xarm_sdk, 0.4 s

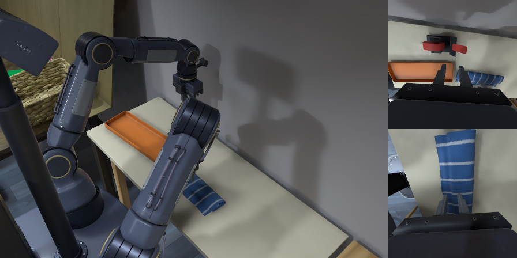R 410 28 49, 0 0 -100, 100 -1 0, 24. L 565 208 188, 0 0 -100, 5 -100 0, 31. Base. Camera -105 -652 1011, 48 59 -65, 77 -64 -2
right.set_servo_cartesian([409.6, 28.4, 48.7, -179.9, -0.1, 89.6])
right.set_gripper_position(184)
left.set_servo_cartesian([564.8, 207.6, 187.6, 179.9, -0.2, 2.9])
left.set_gripper_position(238)
base.move(0.0, 0.0, 0.0)

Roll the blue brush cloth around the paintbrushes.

right.set_servo_cartesian([411.6, 28.9, 41.2, -180.0, 0.0, 89.6])
left.set_servo_cartesian([564.3, 207.8, 187.9, 179.9, -0.2, 2.9])
